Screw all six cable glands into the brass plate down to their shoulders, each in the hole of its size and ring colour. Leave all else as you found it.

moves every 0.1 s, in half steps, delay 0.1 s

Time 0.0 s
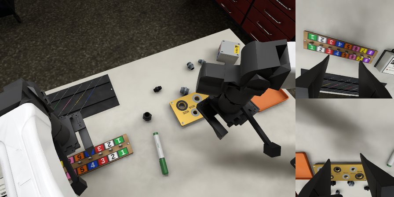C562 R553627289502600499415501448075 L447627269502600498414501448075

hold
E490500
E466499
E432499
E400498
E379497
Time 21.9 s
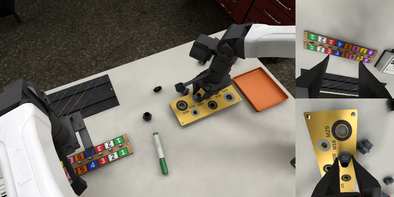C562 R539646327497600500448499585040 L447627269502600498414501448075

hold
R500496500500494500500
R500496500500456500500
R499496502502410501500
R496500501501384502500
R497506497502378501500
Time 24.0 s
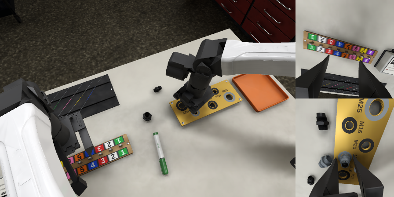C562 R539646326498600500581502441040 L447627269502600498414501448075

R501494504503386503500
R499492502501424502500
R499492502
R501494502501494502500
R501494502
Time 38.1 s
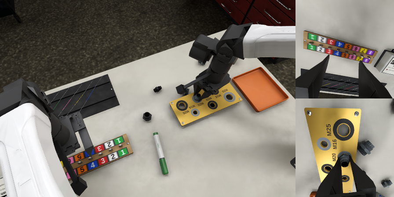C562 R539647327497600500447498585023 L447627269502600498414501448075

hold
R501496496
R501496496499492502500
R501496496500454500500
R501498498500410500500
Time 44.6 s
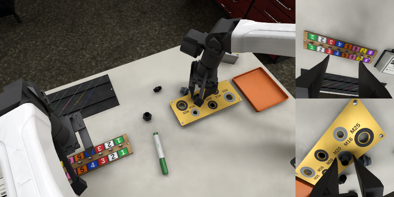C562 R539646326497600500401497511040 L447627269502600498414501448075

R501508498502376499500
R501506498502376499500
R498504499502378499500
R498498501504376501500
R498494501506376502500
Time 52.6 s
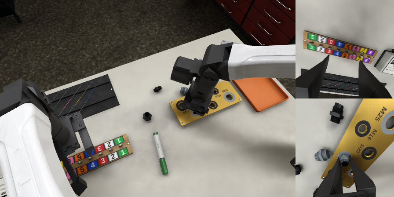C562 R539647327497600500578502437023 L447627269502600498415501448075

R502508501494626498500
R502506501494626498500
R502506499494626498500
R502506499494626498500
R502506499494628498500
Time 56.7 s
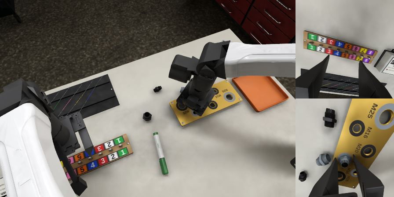C562 R540647327497600500591502460041 L447627269502600498414501448075

R499494498501426502500
hold
R501494502499494502500
hold
hold
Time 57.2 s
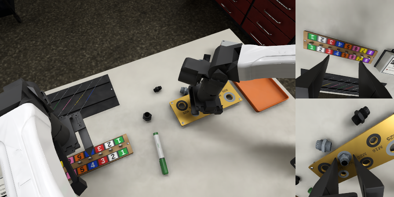C562 R539647327497600499600503502041 L447627269502600498414501448075

R501496498499500502460
R499498496500500500500
R501498498
R502500499500508500500
R501504498501546498500
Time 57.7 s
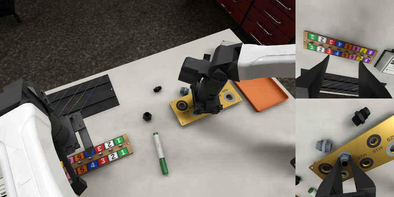C562 R539647326497600499600503502023 L447627269502600498414501448075

R502508499499590498500
R504510501497618497500
R505510503495624497500
R504508501495628497500
R502508499495624497500
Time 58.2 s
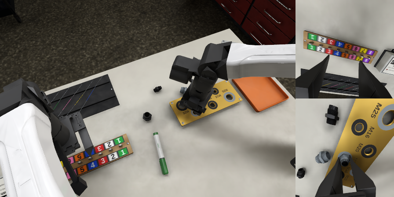C562 R539647327497600500570502429023 L447627269502600498415501448075

R502508499494624498500
R502508499494624498500
R502508499494626498500
R501506498492626498500
R501500498494624500500
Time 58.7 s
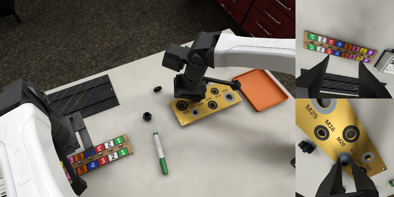C562 R539647327496600500473499404023 L447627269502600498414501448075

R500494500494624500500
R500494500493626502500
R501494498493624502500
R501494498493624502500
R500494500493624502500
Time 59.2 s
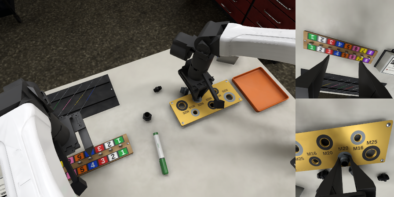C562 R539647327496600501406497465023 L447627269502600498414501448075

R502494501493626502500
R500496500493626502500
R499496496493624502500
R498496493495616503500
R501498496496576501500
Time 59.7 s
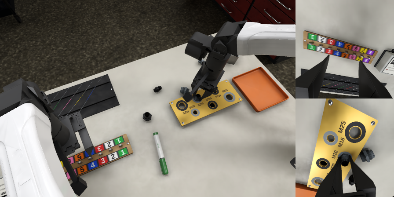C562 R539647326497600500429497571023 L447627269502600498414501448075

R504498501498534499518
hold
hold
hold
R502498499498496499500
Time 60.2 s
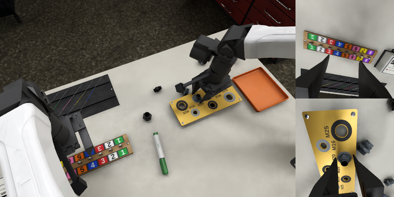C562 R539647327497600500447498585041 L447627269502600498414501448075

R504500499498464499500
R502500499500426500500
R498502499502402501500
R495504497502398501500
R499506498501396498500
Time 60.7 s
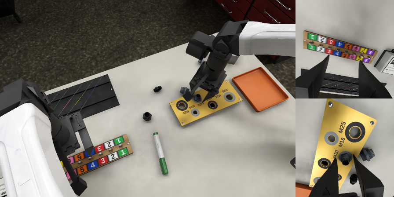C562 R539646326496600500409497542041 L447627269502600498414501448075

R501508498501404498500
R499508498500434500500
R497506497500472500500
R497504497
hold
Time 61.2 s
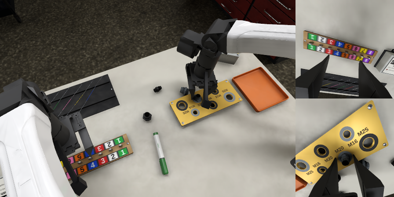C562 R539646326497600499400497497041 L447627269502600498414501448075

R499504498498498499460
R500502500500500500500
R499500502
hold
R502498501500506500500
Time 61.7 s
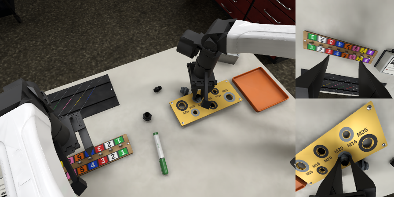C562 R539646326496600499400496498023 L447627269502600498414501448075

R503496503500530500500
R503496503500556500500
R503496503500572500500
R503496503500574500500
R503496503498572499500
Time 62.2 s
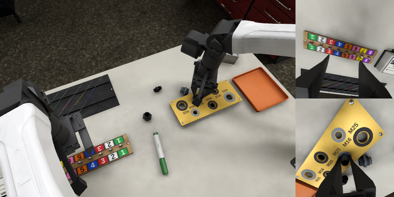C562 R539646327496600500408496538023 L447627269502600498414501448075

R503496503498566499500
R505496503500546500500
R505496503498536499500
hold
hold
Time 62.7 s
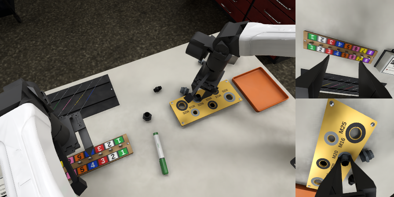C562 R539646327495600501416495555024 L447627269502600498414501448075

R503496503497506497517
R502498501497486497500
R502496501497486497500
R499500502
R499506502499502498500
hold
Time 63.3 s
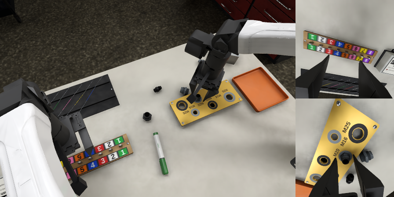C562 R539645326496600500412496546041 L447627269502600498415501448075

hold
R499504502
R499500502
R496474501499494504500
R490452499498484508500
R482454497496462514500
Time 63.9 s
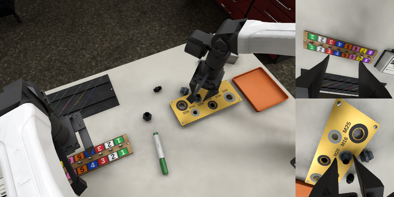C562 R539643326495600499410496544041 L447627269502600498414501448075

R474470495495442517497
R469486498496430522500
R468494502498426524500
R468498504501426527500
R469498508503428528500
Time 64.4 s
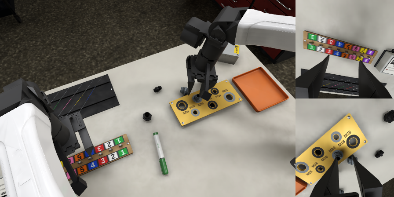C562 R533637325482598493402482500038 L447627269502600498414501448075

R470500511505430528500
R469500515508430531500
R471502515510430532500
R468502518512430532500
R466504520514432533500
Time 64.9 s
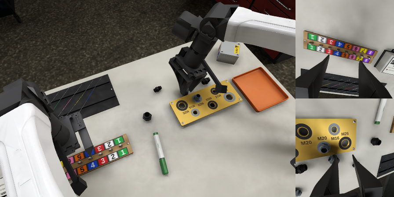C562 R526635328464591482431461439038 L447627269502600498414501448075

R468504520515434535500
R468506518517436536500
R466506520519438536500
R458506526523438539500
R451506528526438542500
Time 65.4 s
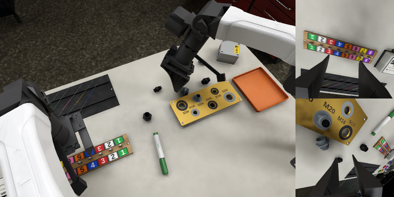C562 R518635332452583473481459411038 L447627269502600498414501448075

R452508526528438543500
R453512523528440543500
R453524521528442543500
R456532517527448540500
R467526514520464532500
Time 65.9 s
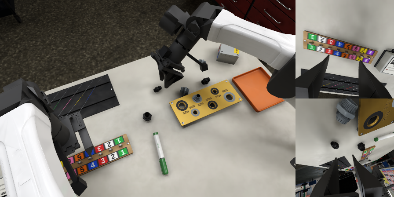C562 R506637337440570462544490411038 L447627269502600498414501448075

R481516509513480522500
R493510504506490510500
R499496502503496505500
hold
R498488501
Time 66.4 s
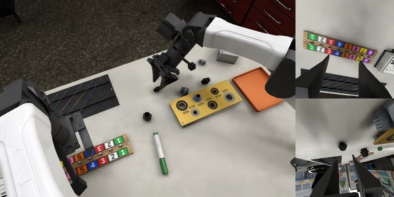C562 R502641339437566459556503417038 L447627269502600498414501448075

hold
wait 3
R495502495501504502500
R492518490501506502500
R496526493500508500500
R495524495502506501500
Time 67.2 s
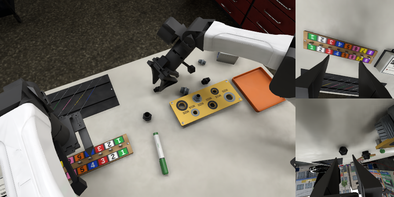C562 R502646338436566461553502416038 L447627269502600498414501448075

R497526495500504500500
R500528494501502498500
R499522496501500498500
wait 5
R500510500502500499500
R499502502504500501462
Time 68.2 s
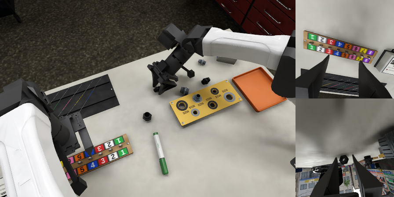C562 R502650337435566461552501415038 L447627269502600498414501448075

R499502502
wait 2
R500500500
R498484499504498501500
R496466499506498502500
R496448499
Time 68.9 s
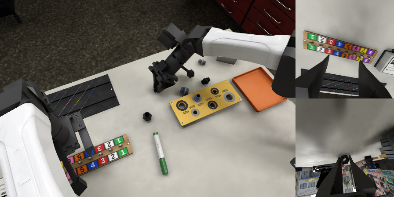C562 R501649337435566462552502415022 L447627269502600498414501448075

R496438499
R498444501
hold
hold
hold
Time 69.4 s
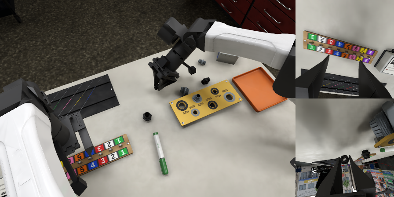C562 R502643337436566462553502415023 L447627269502600498414501448075

R513470497515496498500
R533466492527492491500
R556462492545486485500
R571466496561480479500
R582476497569476475500
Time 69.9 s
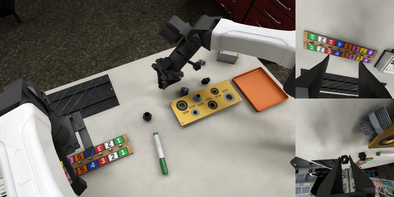C562 R509639336443578473558515420022 L447627269502600498414501448075

R583486497569474473500
R583492497568472471500
R583494497567468466500
R581492499565468466500
R583492499563466465500
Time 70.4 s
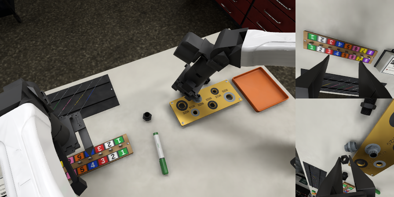C562 R529639336469594512581533452022 L447627269502600498414501448075

R581494499562466463500
R581498499562466461500
R582502497561468458500
R580508496557470457500
R561516498542476466500
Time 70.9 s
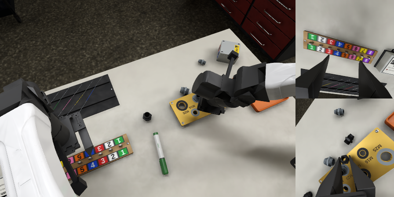C562 R550640335492584553598515491022 L447627269502600498414501448075

R542520499529484477500
R521512499516490488500
hold
hold
hold
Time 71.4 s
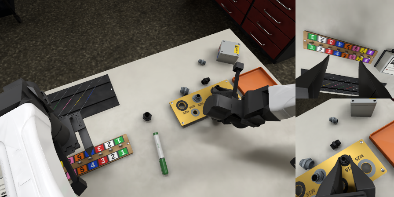C562 R557644335498575566600501502022 L447627269502600498414501448075

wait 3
R501504498504500501500
R501510498503502503500
R501510498
R502510501
R502512499
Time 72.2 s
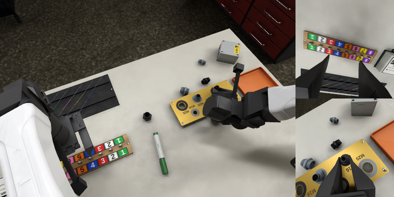C562 R556644335497574567600503502022 L447627269502600498414501448075

R504514499
R503516497
R505514497499500496500
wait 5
R502508499499500498517
R500504500500500500500
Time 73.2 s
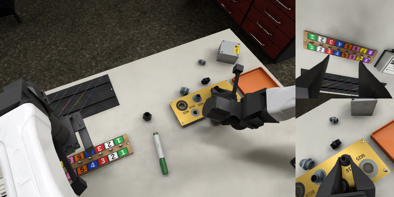C562 R557645335497574567600503501022 L447627269502600498414501448075

R500502500
R498500499498500499500
R498490499489504503500
R498480499477512508500
R498480499461522512500
R498484499448532515500
R498488499444536516500
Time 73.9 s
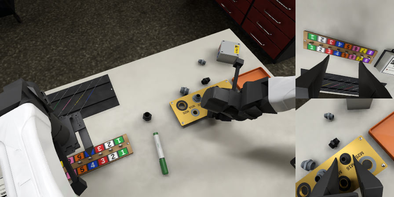C562 R557644335500585553599506491039 L447627269502600498414501448075

R501496498443540514500
R503508497443542512500
R503514497444542510500
R502516499457534507500
R500516500470524504500
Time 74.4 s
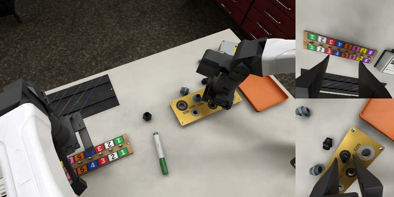C562 R557644334499600509590505457039 L447627269502600498414501448075

R500512500485514502500
hold
hold
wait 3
R498504499498500499461
hold
